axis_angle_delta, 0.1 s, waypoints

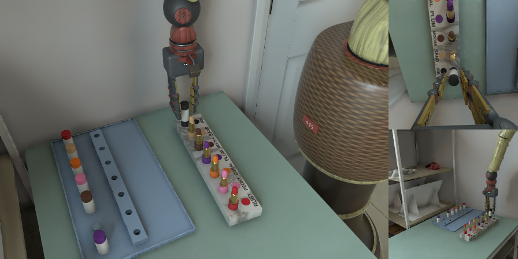R 503 -163 870, 0 0 -100, 100 -5 0, 35. Base. Camera 799 549 1480, -31 -68 -67, -91 42 0

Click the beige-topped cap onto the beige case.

position: 0.0 0.0 3.0; rotation: -0.72 -0.07 -0.69 0.7
base: 0.0 0.0 0.0
